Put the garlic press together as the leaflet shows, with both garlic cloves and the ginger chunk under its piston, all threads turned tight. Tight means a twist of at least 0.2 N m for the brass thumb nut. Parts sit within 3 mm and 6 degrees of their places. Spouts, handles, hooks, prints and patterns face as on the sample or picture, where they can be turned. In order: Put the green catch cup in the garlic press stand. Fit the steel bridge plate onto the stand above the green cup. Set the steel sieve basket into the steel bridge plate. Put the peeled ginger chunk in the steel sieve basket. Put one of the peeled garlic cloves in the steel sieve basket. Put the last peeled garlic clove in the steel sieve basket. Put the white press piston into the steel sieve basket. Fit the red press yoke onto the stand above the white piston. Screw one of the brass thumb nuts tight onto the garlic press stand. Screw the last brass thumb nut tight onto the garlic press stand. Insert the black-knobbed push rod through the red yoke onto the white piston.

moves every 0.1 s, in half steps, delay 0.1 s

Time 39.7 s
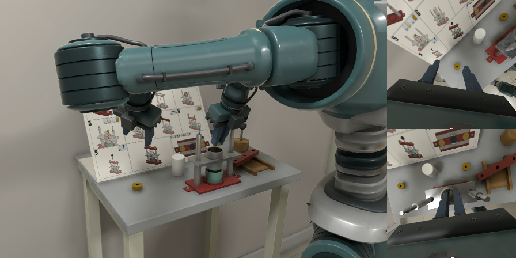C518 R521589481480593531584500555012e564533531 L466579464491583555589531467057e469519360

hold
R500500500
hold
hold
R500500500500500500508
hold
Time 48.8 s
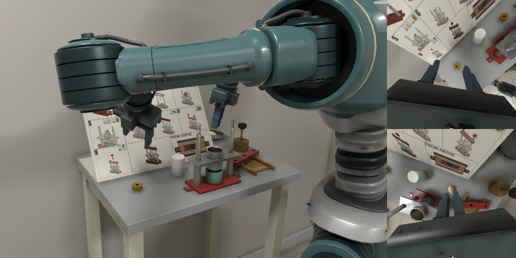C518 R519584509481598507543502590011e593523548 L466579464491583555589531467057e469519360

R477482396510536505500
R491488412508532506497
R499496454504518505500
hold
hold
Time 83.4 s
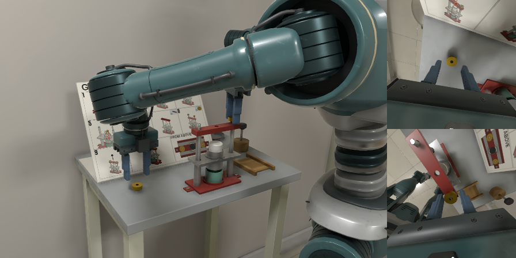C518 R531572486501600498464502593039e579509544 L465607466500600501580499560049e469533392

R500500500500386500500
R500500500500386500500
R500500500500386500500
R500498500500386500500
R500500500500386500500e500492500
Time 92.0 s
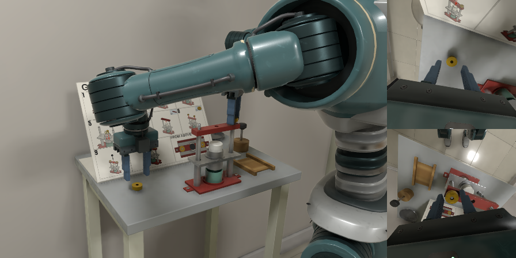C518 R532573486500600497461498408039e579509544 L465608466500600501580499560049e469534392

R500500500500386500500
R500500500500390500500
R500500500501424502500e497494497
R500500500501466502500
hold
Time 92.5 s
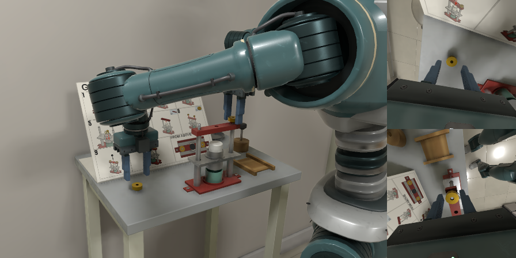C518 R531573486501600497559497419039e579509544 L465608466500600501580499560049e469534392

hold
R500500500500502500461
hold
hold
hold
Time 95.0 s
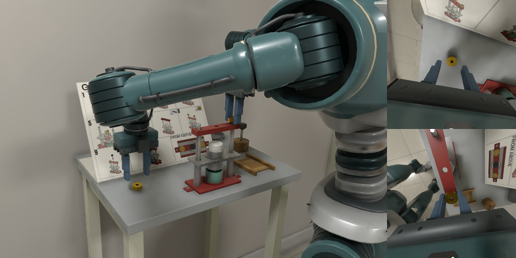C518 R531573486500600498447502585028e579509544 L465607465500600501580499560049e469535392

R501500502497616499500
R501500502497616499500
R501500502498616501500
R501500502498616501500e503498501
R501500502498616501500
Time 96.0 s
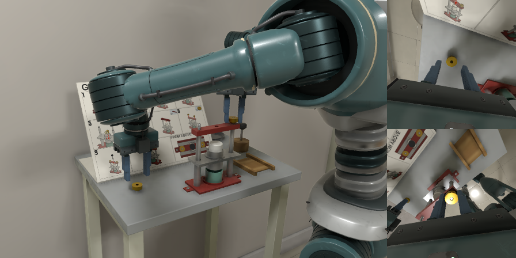C518 R532573486501600498600499497028e579510544 L465608465500600501580499560049e469534392

R498500501500534500500
hold
hold
R499500503500500500511
hold
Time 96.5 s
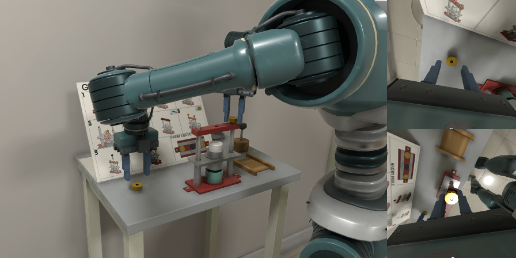C518 R532573486501600498593498462028e579510544 L465607466500600501580499560049e469534392

hold
hold
R501500497500496500500
R501500497500462500500
R500500500500418500500
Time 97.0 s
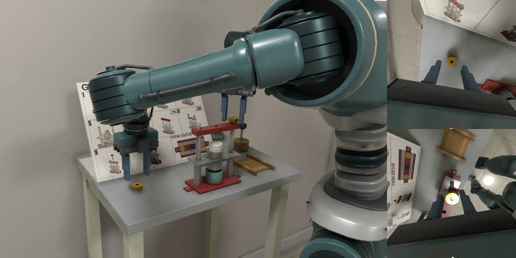C518 R531573486501600498593498463039e579510544 L465608466500600501580499560049e469534392

R500500500501392502500e503494501
R500500500499388503500
R500498500500386500500
R500498500500386500500
R500500500500386500500e500494500
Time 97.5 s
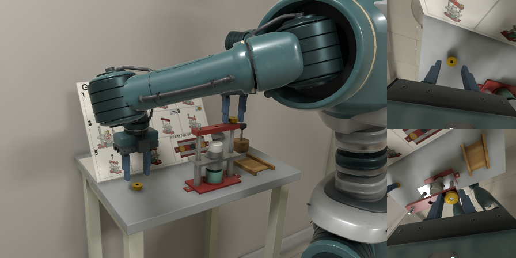C518 R531573486500600497592501539039e579510544 L465608466500600501580499560049e469535392

R500502500500386500500
R500500500501386502500
R500500500501386502500
R500500500500386500500
R500500500500386500500e497494499
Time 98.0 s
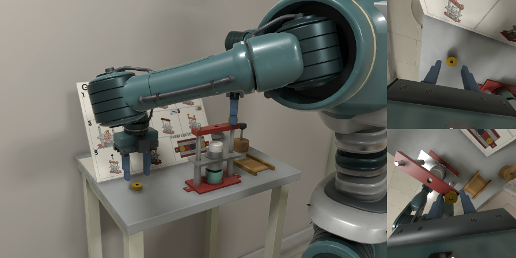C518 R532573486500600497504503600039e579510544 L465608466500600501580499560049e469535392

R500500500500386500500
R500500500501386502500
R500502500500386500500
R498500501500386500500
R500500500500386500500
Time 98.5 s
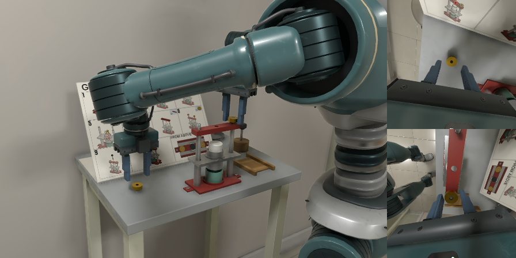C518 R532573486501600497422502563039e579509544 L465608466500600501580499560049e470534392

R500500500501386502500
R500500500501386502500
R500500500500386500500
R500500500500386500500
R500500500500386500500
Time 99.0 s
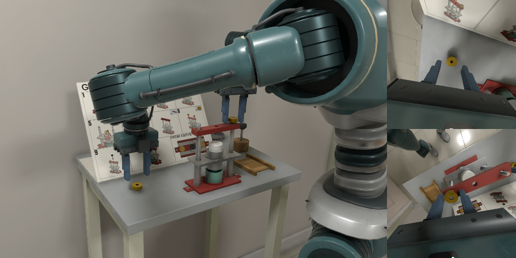C518 R531573486500600498406499466039e579509544 L465608466500600501580499560049e469533392

R500500500500386500500
R500500500500386500500
R500500500500386500500e500490500
R500500500501386502500
R500498500501386502500
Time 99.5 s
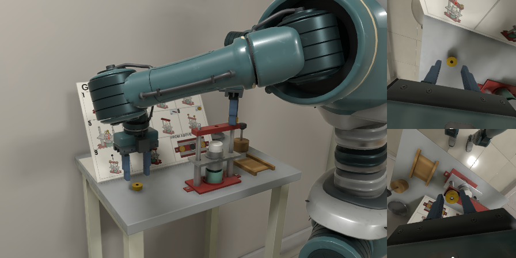C518 R531573486501600497491497400039e579509544 L465608466500600501580499560049e469534392

R500498500500390500500
R500500500502424499500
R500500500500466500500
R500500500
R500500500500500500500
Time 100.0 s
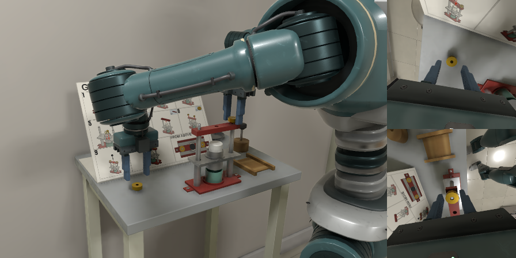C518 R531573486501600498561498421039e579508544 L465607466500600501580499560049e469534392

R500500500500502500461
hold
R500500500500500500500
hold
R499500503501502502500
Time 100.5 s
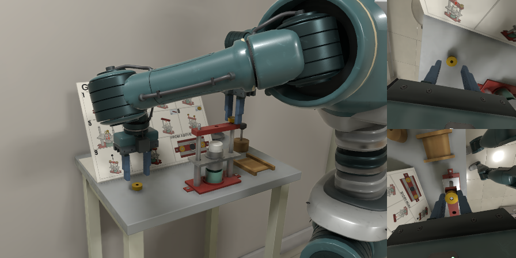C518 R532573486501600497562497421028e579509544 L465608466500600501580499560049e469534392

R499500503500538500500
R499500503502582499500
R499500503502608499500e497496499
R499500503500614500500
R499500503500614500500
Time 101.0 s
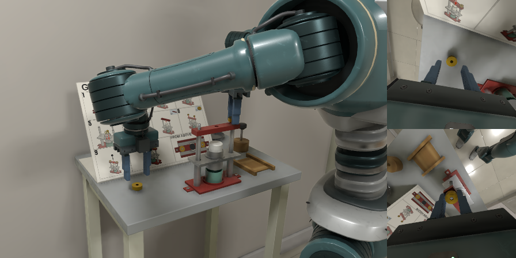C518 R532573486500600497519497402028e579509544 L465607466500600501580499560049e469534392

R499500503499616498500
R499500503499616498500e500498500
R499500503499616498500
R499500503499616498500
R499500503499616498500
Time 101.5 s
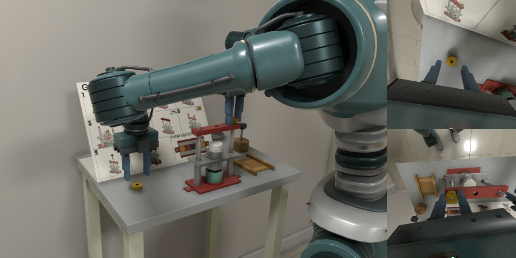C518 R532573486500600498420499441028e579509544 L465608465500600501580499560049e469534392

R499500503500616500500e500498500
R499500504500616500500
R499500504499616498500
R499500504499616498500
R499500504499616498500e500496500
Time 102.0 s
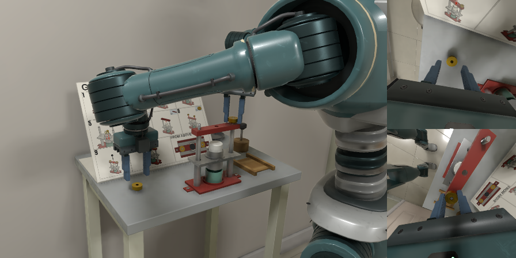C518 R531573486500600498404501528028e579509544 L465608465500600501580499560049e469534392

R499500504499616498500
R501500504499616498500
R501500504497616499500
R501500502497616499500
R501500502497616499500e499498498
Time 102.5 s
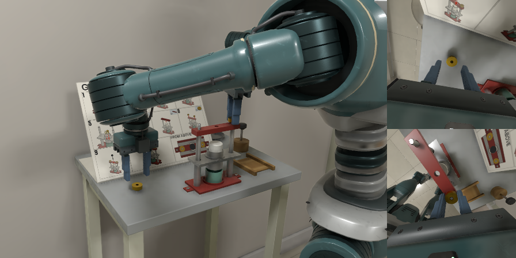C518 R531573486500600498485502599028e579510544 L465608465500600501580499560049e469534392

R501500502497616499500
R501500502497616499500
R501500502497616499500
R501500502497616499500e503500501
R501500502497616499500
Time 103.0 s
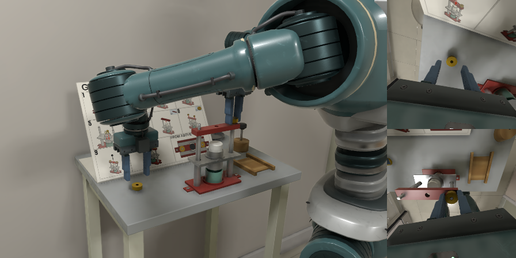C518 R531573486500600498570501571028e579510544 L465608466500600501580499560049e469534392

R501500502498616501500
R501500502498616501500
R501500502498612501500e504500501
R498500501498578501500
R498500501498534501500
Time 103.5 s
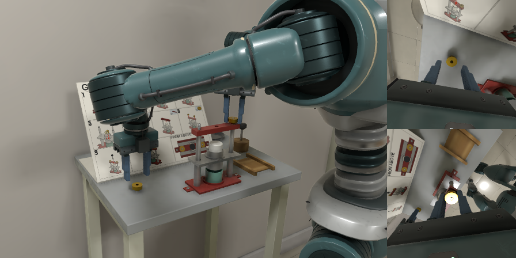C518 R532573486501600498595498470028e579510544 L465608465500600501580499560049e469534392

hold
hold
R499500503501500502511
hold
hold
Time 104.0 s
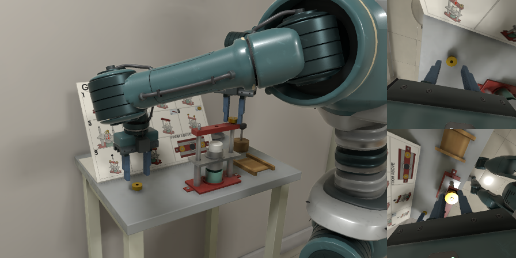C518 R531573486501600498593499463034e579510544 L465608466500600501580499560049e469534392

R501500497498500501500
R501500497498484501500
R500500500500442500500
R498500501500404500500
R500500500500388500500
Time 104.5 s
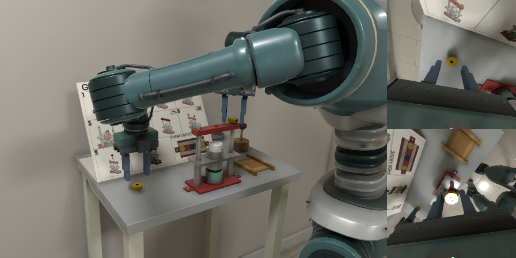C518 R531573486500600497599499489039e579510544 L465608466500600501580499560049e469534392

R500500500500386500500
R500500500501386502500
R500500500501386502500e500492500 Le498500501
R500500500500386500500
R500500500500386500500
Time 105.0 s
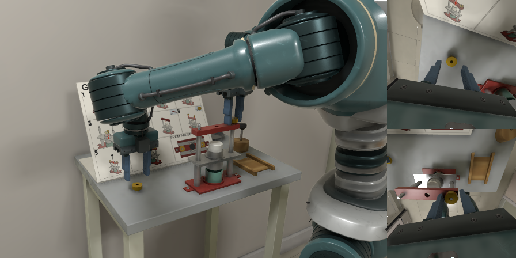C518 R531573486500600497561502579039e579510544 L465608466500600501580499560049e469534392

R500500500500386500500
R502500499501386502500
R500500500501386502500
R500500500500386500500
R500500500500386500500e500494500
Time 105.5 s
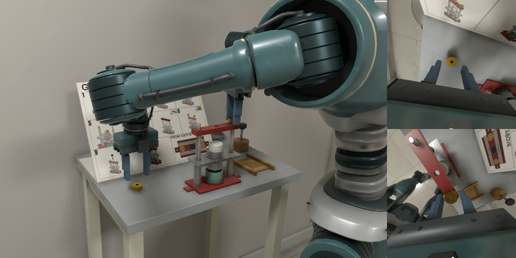C518 R532573486500600497473502596039e579510544 L465608466500600501580499560049e469534392

R500500500500386500500
R500500500500386500500
R500500500500386500500
R500500500501386502500
R500500500501386502500e500492500
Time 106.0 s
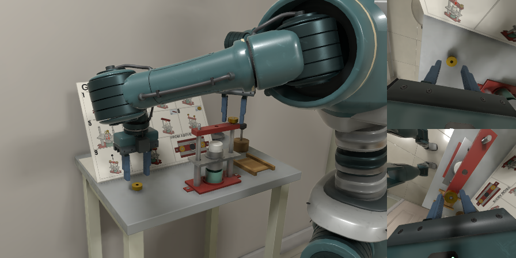C518 R531573486501600497404502527039e579509544 L465608466500600501580499560049e469534392

R500500500500386500500
R500500500500386500500
R500502500500386500500
R500500500500386500500
R500500500500386500500
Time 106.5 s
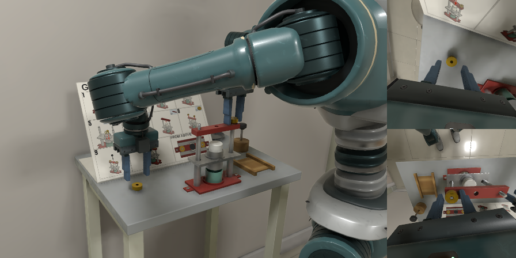C518 R531573486501600497427498431039e579509544 L465608466500600501580499560049e469533392

R500500500500386500500
R500500500501386502500
R500500500501386502500
R500500500500386500500
R500500500500404500500
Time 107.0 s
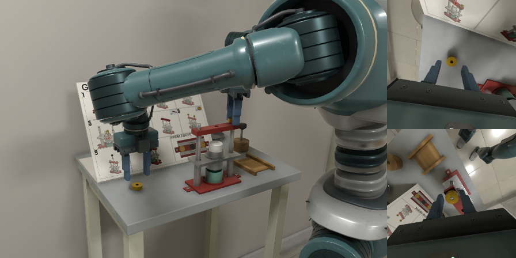C518 R532573486500600497531497405039e579509544 L465608466500600501580499560049e469533392

R500500500500446500500
R500500500500482500500
hold
hold
R500500500500500500461
hold
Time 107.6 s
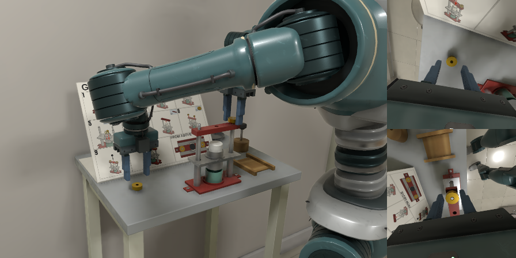C518 R531573486501600497562497421039e579509544 L465608466500600501580499560049e469533392

hold
hold
R499500503501518502500e499492498
R499500503503558501500
R499500503502594499500
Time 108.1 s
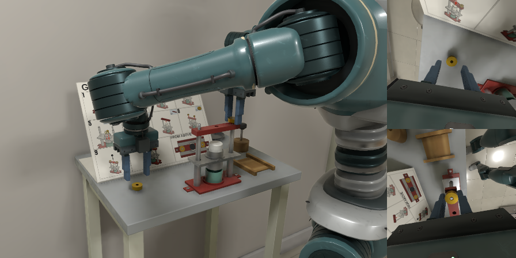C518 R532573486501600497559497419029e579509544 L465608466500600501580499560049e469533392

R499500503502610499500
R499500503502612499500
R499500503502614499500e497496499
R499500503499614498500
R499500503499612498500
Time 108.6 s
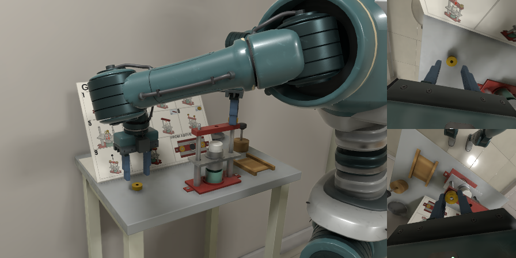C518 R532573486500600497470497405029e579509544 L465607466500600501580499560049e469534392

R499500503499612498500
R499500503499612498500e500496500
R499500503499612498500
R499500503499614498500
R499500504499614498500
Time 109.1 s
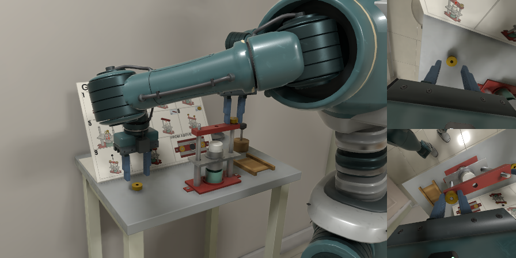C518 R532573486500600498403499474029e579509544 L465608465500600501580499560049e469534392

R499500504499612498500
R499500504497612499500e503498501
R499500504497614499500
R499500504497614499500
R501500502499612498500
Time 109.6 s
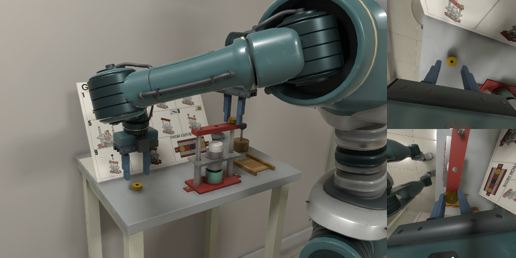C518 R531573486500600498420501560029e579509544 L465607466500600501580499560049e469533392

R501500502497612499500e502498499 Le498500501
R501500502497612499500
R501500502497612499500
R501500502497614499500
R501500502496606499500
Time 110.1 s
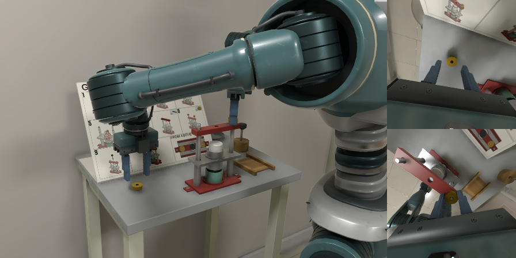C518 R531573486500600499518501598029e578510544 L465608465500600501580499560049e469533392

R501500502496584499500e508498504
R501500502498566501500
R501500502498560501500
R501500502498552501500
R501500502498532501500
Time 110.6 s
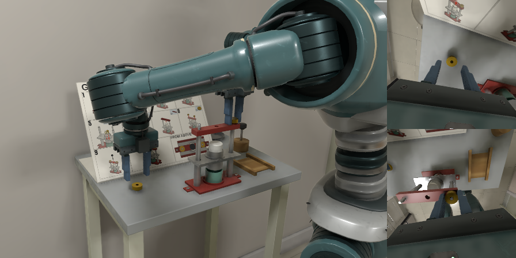C518 R531573486501600498579500561029e578510544 L465608466500600501580499560049e469533392

hold
hold
L500520500
L503540501
L503548501
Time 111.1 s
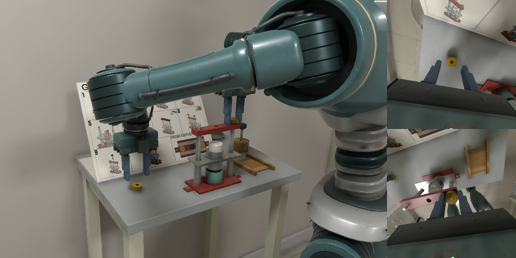C518 R531573486501600498586500552029e579510544 L465608466500600501580499560049e469534392

L500540500
L500524500
hold
hold
L500498500498500501500
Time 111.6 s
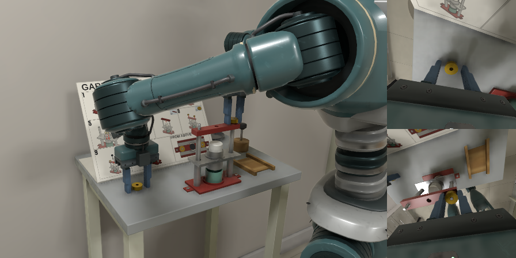C518 R531573486501600498586500551029e579510544 L465617466500600501580499560049e471538394

hold
L500500500
R500500500500500500500
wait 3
R500500500500500500523 L500500500500500500460
L500500500500500500460
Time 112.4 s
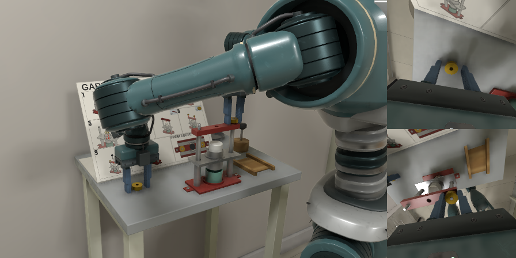C518 R531573486501600497586500551029e579510544 L465617466500600500580500560049e471538394

L500500500500500500460
R500500500 L500500500500500500462
hold
hold
R500498500 L500498500
R500482500500502500500 L500480500500502500500
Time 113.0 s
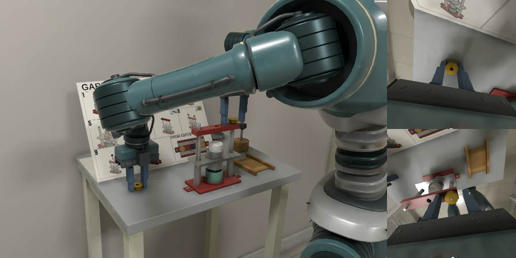C518 R531573486501600497586500551052e579510544 L465617466500600500580500560029e471538394

R501462504501502502500 L503456501500504500500
R508446523501498504500 L507426502500508500500
R514442548501494504500 L518406502500512500500
R524460576503492503500 L529396505500512500500
R531490597504490505500 L541398507499512498500
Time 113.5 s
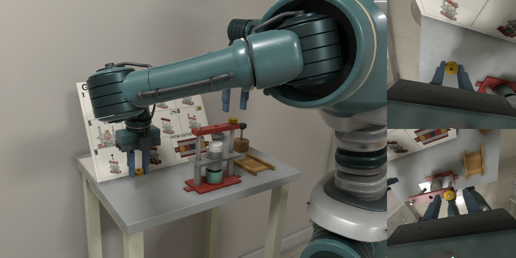C518 R533563491499600498585502552052e584505546 L467603466499600501583500555029e469532392

R534516607504490505500 L551404508499514498500
R532530607504490505500 L562410508497514499500
R531536604504490505500 L573418509498514501500
R531540604504490505500 L580424511500514500500
R533544603504490505500e580514498 L587430513500514500500
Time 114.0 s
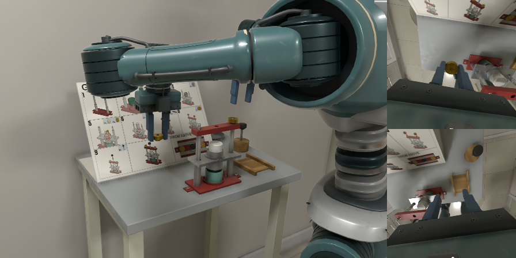C518 R541567517494600501580505559052e610509551 L481579468500600500590500545029e467522394

R532544601504490505500 L589434512499514498500
R529548598506490504500 L589446512499512498500
R526554590506490504500 L584460511499512498500
R517552562503492503500 L558492508500510500500
R507548527503494503500 L524524502500506500500
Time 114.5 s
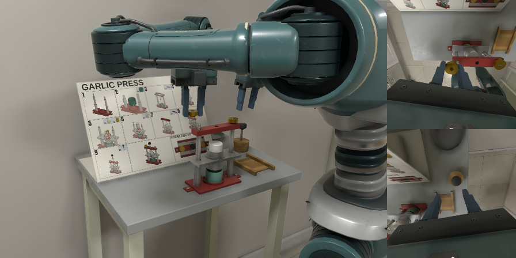C518 R548579543489599503575506566052e627513550 L504563471500600500594500533029e468515404

R499532504 L504530499
R497514499 L497516499501502497500
hold
L500500500500500500500
hold
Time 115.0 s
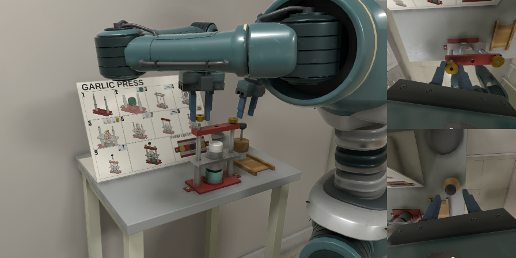C518 R549586547487599504573506568052e628515550 L507567471501600500595499530029e469517405

hold
hold
L501506502
L501510502
L500512500
L498510501
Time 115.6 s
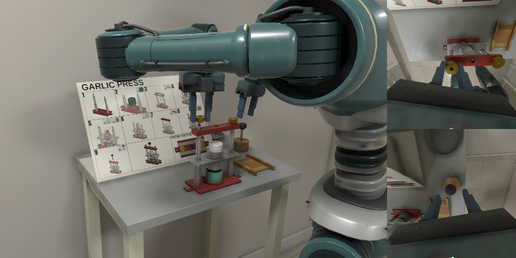C518 R549586546487599505573506568052e628515550 L507568471500600500595500531029e469518406

L500512500
L500512500
L500512500
L500512500
hold
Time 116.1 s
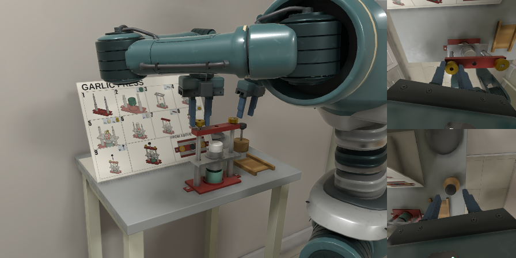C518 R549586546487599504573506568052e628515550 L507571471500600500595500531029e469519406

hold
hold
L501502502500542500500
L501502502500584500500
L501502502500604500500
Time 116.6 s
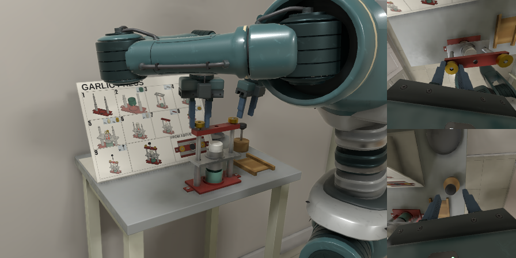C518 R549586546487599505573506568052e628515550 L507572471500600500598500521029e469519406

L501502502500606500500
L501502502500606500500
L503502501500606500500
L503502501500606500500
L503502501500606500500
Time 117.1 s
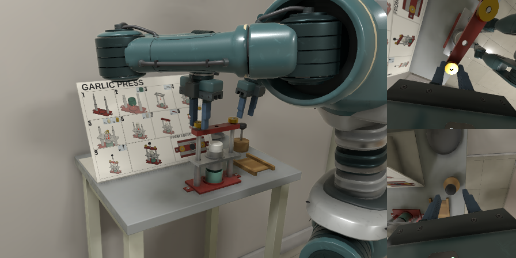C518 R549586546487599505573506568052e628515550 L506572471500600500568500427029e469518405

L503502501500606500500
L503502501500606500500
L503502501498606501500
L502502499498606501500
L502502499500606500500
